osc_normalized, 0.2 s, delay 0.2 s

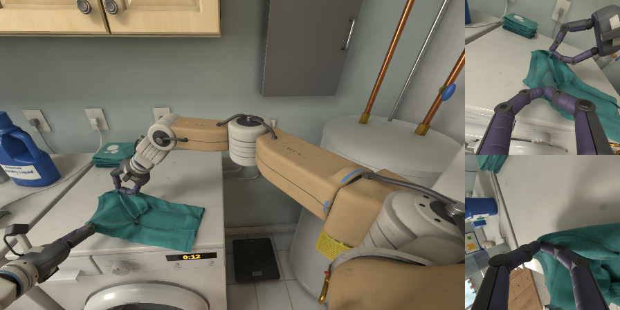R 668 -128 88, 58 37 -73, -66 -32 -68, 0, tips 0 -10 144, 0 5 143. L 575 -13 84, 66 -65 -38, -55 -76 35, 0, tips 0 10 145, 0 -6 144. Base. Head -45 31. Camera 91 -64 498, 60 -60 -52, -70 -71 0

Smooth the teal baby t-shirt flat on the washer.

[0.035, 0.039, -0.081, 0.038, 0.010, -0.045, 1.00, 0.000, 0.000, 0.000, 0.000, 0.000, 0.000, 0.042, 0.039, -0.086, -0.059, 0.075, 0.045, 1.00, 0.000, 0.000, 0.000, 0.000, 0.000, 0.000, 0.000, 0.000, 0.000, 0.000, 0.000]
